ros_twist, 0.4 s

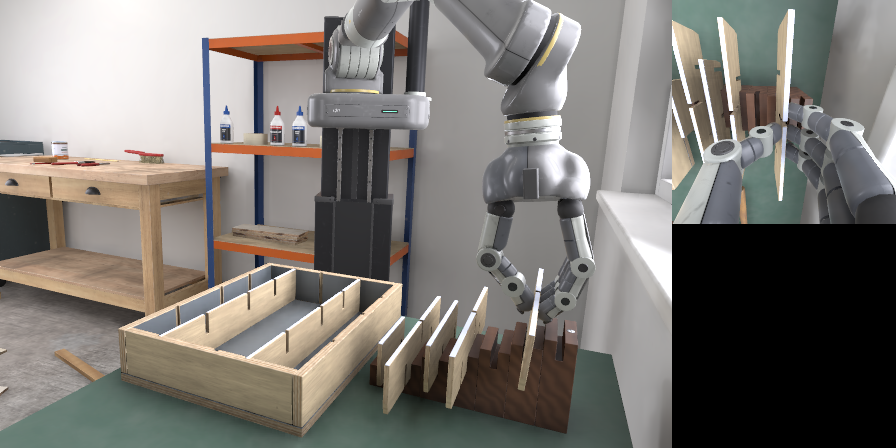R 758 278 146, 4 12 -99, 31 94 12, 0, tips 0 -14 175, 30 9 178, 0 10 178, -30 10 178. Camera 1328 100 332, -98 -11 -19, -11 99 3

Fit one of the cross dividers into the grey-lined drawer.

twist: {linear: {x: -0.048, y: -0.070, z: 0.097}, angular: {x: -0.02, y: 0.01, z: 0.37}}
gripper: {position: 0.000}
thumb: {thumb_x: 0.000, thumb_y: 0.000, thumb_z: 0.000}
index: {index_x: 0.000, index_y: 0.000, index_z: 0.000}
middle: {middle_x: 0.000, middle_y: 0.000, middle_z: 0.000}
ring: {ring_x: 0.000, ring_y: 0.000, ring_z: 0.000}
